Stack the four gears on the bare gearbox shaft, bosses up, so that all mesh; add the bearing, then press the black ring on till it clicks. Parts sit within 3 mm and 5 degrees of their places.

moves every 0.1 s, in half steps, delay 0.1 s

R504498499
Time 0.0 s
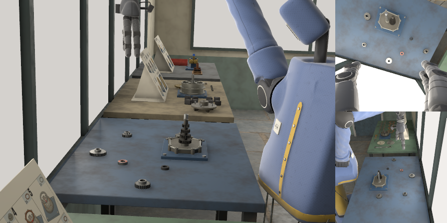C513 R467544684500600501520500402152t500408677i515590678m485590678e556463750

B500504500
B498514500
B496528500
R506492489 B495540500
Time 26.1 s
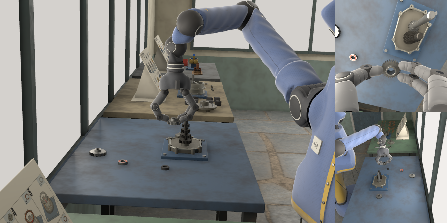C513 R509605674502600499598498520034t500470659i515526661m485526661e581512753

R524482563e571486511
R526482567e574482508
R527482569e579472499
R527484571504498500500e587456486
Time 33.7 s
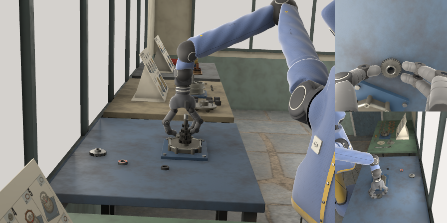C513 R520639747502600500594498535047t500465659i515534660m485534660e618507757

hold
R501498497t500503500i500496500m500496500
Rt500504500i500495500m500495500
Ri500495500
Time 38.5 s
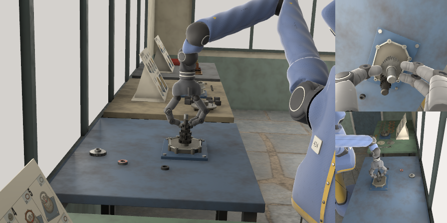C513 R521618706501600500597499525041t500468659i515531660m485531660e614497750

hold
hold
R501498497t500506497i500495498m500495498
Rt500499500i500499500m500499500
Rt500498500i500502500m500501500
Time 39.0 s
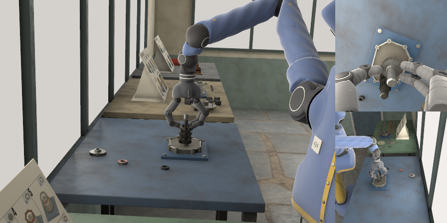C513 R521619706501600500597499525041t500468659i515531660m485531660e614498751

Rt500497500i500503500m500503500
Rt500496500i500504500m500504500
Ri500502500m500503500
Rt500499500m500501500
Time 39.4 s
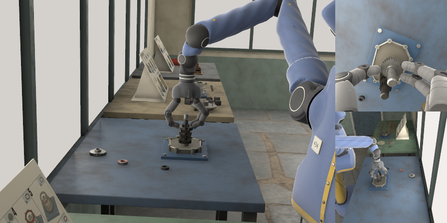C513 R521619705501600500597499525047t500464659i515534660m485534660e614498751

hold
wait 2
R504482499
R504466499
R502442499
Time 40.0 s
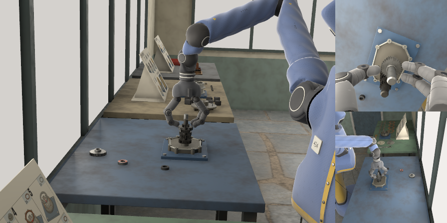C513 R521617706501600500597499525048t500464659i515534660m485534660e615497751

R501424497t500504500i500496500m500496500
R496422495t500512500i500489500m500489500
R484434493t500502499i500498499m500498499
R456456487502502499500t500503500i500497500m500497500
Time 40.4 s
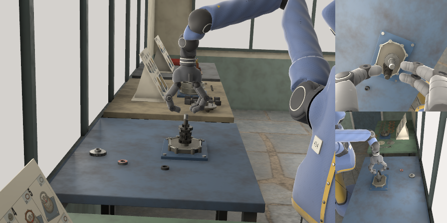C513 R520602705501600500597499524036t500470659i515528661m485529660e619491746

R429478478t500503500i500495500m500495500
R414498471t500504500i500495500m500495500
R407508469t500504500i500495500m500495500e403492477
R404516468498502501500t500500499i500499499m500499499e400496474
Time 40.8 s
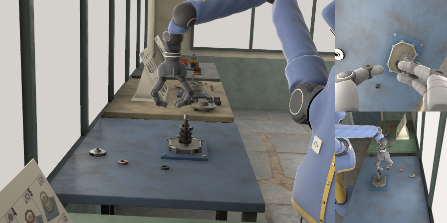C513 R507598701502600501597498523030t500473659i515525660m485525660e606485740

R406522468t500504497i500496498m500496498
R407528470499502503500t500499500i500499500m500499500
R407532470t500503499i500496499m500497499
R407536470500502504500t500500501i500501501m500501501
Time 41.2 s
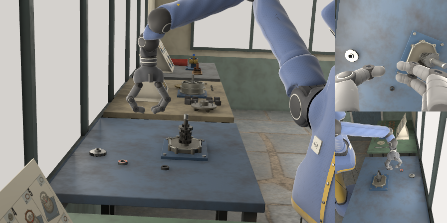C513 R483605694503600500597497522025t500475658i515522659m485522659e583484732

R407538471500502504500
R409540471499504503500t500500501
R409544471
R413548474
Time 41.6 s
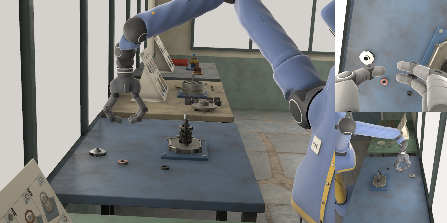C513 R462614688503600500598497520025t500475658i515522660m485523660e561486723

R417552474
R427554477500502504500e419562490
R439556481e430568501
R462548489499502503500e451548500
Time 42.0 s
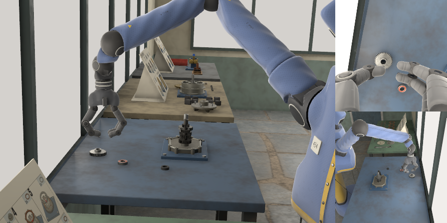C513 R445626683503600500598497519025t500475659i515523660m485523660e542494716

R482532492e471528498
R497514497e486518503
hold
hold
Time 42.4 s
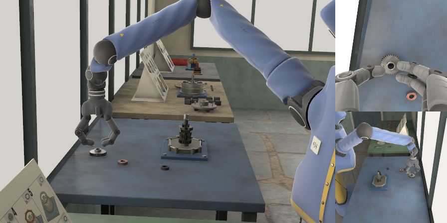C513 R440632682503600500598497519025t500475659i515523660m485523660e536500715

hold
hold
hold
R502506499
R504516499
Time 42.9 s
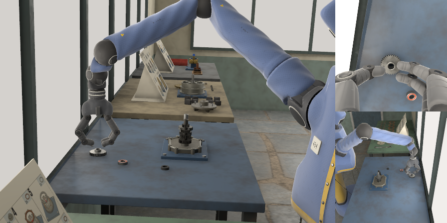C513 R440633682502600500598498519025t500475659i515523660m485523660e536500715

R504520499
R501514497
R501504497
hold
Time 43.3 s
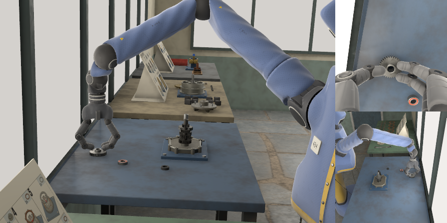C513 R440637682502600500598498519025t500475659i515523660m485523660e534502716

Rt500505500i500496500m500496500
Rt500506500i500495500m500495500
hold
Rt500499500i500495500m500495500
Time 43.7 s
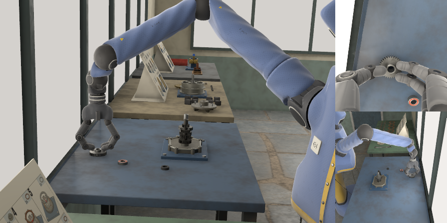C513 R440637682502600500598498519021t500478659i515521660m485521660e534502716

Ri500495500m500495500
Ri500495500m500495500
Rt500501499i500500499m500500499
Rt500506497i500498498m500498498
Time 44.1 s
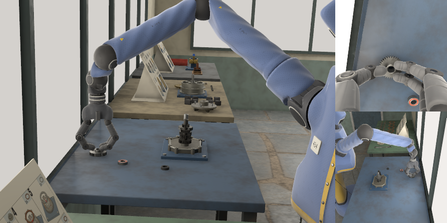C513 R440637682502600500598498519014t500478659i515515660m485515660e534502716

Rt500509496i500496497m500496497
Rt500510495i500493496m500493496
hold
R504494499t500511495i500491496m500491496
R504492499t500512495
R502486499t500512494i500490495
R502482499m500490495
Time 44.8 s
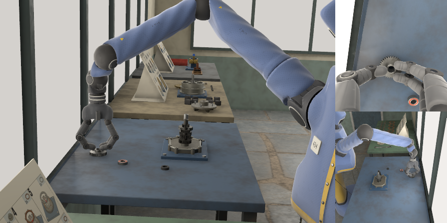C513 R440637682502600500598498519013t500480659i515516660m485516660e535502716

R501484497
R503490497
hold
hold
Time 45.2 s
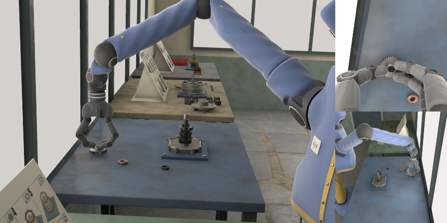C513 R440635682502600500598498519013t500480659i515516660m485516660e535501715

R504482500
R511466502
R530448506
R550438513
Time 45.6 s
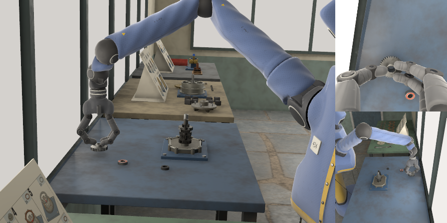C513 R442631682502600500598498519013t500480659i515516660m485516660e537499716

R570434520
R584436523500498500500
R591444525e580488553
R594448526502498499500
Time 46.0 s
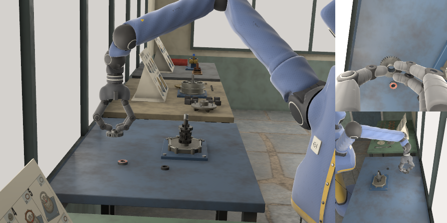C513 R457618687501600500598499520013t500480659i515516660m485516660e552493724

R594452528
R596454525501498497500
R596458525499498498500
R596462525
